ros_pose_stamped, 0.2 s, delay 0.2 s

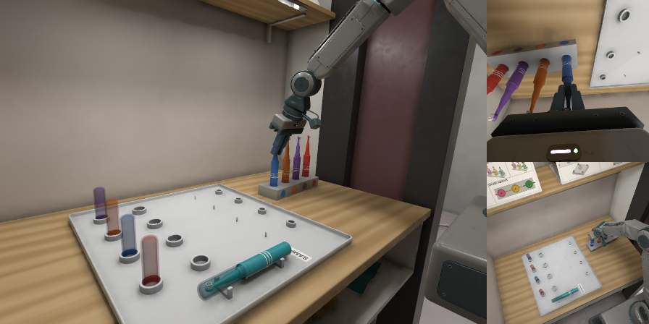R 644 7 154, 41 1 -91, -2 100 0, 12. Base. Camera 102 627 284, 73 -65 -21, -66 -75 3
pose: {position: {x: 0.6437, y: 0.0074, z: 0.1535}, orientation: {x: -0.010, y: 0.978, z: 0.003, w: 0.210}}
gripper: {position: 0.0119}
base: {forward: 0.0000, left: 0.0000, turn_left: 0.000}

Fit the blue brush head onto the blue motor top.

pose: {position: {x: 0.6441, y: 0.0068, z: 0.1501}, orientation: {x: -0.006, y: 0.978, z: 0.002, w: 0.207}}
gripper: {position: 0.0289}
